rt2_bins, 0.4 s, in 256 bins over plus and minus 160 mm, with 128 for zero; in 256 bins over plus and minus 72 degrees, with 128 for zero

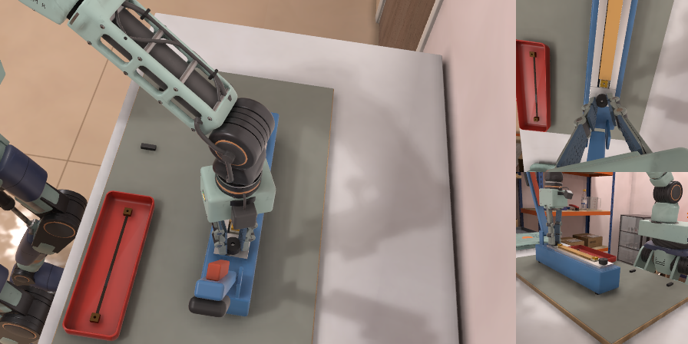R 593 -129 125, 0 1 -100, 92 38 0, 23. Base. Camera 635 -595 988, -2 58 -82, 99 14 7

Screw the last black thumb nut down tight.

0 127 128 128 127 128 53 230 128 128 128
